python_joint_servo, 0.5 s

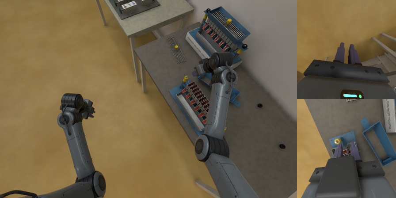R joints 35 -6 11 71 -23 -88 -13, 669 -196 208, 30 17 -94, 50 -87 0, 26. L joints -3 -9 32 110 -27 -104 -96, 359 369 106, 0 0 -100, 100 0 0, 17. Torso joints 559. Base. Camera 215 9 866, 36 6 -93, 16 -99 0
right.servo_j([0.604, -0.107, 0.187, 1.239, -0.408, -1.539, -0.235])
right.gripper.move(0.026)
left.servo_j([-0.051, -0.165, 0.555, 1.924, -0.470, -1.822, -1.683])
left.gripper.move(0.017)
torso.move(0.559)
base.move(0.000, 0.000, 0.000)

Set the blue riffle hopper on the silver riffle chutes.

right.servo_j([0.603, -0.106, 0.187, 1.240, -0.408, -1.540, -0.236])
left.servo_j([-0.052, -0.167, 0.556, 1.925, -0.470, -1.823, -1.683])
base.move(0.094, 0.103, -0.267)
